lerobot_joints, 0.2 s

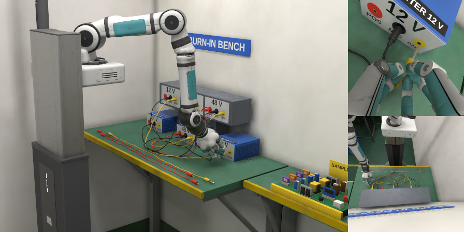R joints 46 72 102 -49 -38 114, 528 -309 53, 67 -2 -74, -25 -94 -21, 8, tips 0 -12 146, 10 -3 145, 7 9 145, -5 12 146, -11 -5 146. Torso joints 902. Base. Camera -895 -1759 752, 60 76 -25, 78 -62 1
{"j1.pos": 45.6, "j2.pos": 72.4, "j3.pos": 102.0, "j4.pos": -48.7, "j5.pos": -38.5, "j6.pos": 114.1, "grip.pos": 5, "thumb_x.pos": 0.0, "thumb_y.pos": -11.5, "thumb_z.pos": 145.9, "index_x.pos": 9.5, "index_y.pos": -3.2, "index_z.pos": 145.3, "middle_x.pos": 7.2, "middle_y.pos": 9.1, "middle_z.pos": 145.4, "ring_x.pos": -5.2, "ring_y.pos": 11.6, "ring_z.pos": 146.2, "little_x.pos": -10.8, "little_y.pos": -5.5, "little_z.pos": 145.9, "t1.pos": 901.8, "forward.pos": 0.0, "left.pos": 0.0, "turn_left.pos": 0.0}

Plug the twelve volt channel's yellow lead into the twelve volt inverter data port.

{"j1.pos": 45.5, "j2.pos": 72.3, "j3.pos": 100.9, "j4.pos": -51.9, "j5.pos": -37.2, "j6.pos": 116.4, "grip.pos": 0, "thumb_x.pos": 0.0, "thumb_y.pos": -7.6, "thumb_z.pos": 143.8, "index_x.pos": 4.5, "index_y.pos": -1.2, "index_z.pos": 142.6, "middle_x.pos": 3.8, "middle_y.pos": 4.4, "middle_z.pos": 142.3, "ring_x.pos": -2.5, "ring_y.pos": 3.7, "ring_z.pos": 142.3, "little_x.pos": -4.6, "little_y.pos": -1.2, "little_z.pos": 142.2, "t1.pos": 901.8, "forward.pos": 0.0, "left.pos": 0.0, "turn_left.pos": 0.0}
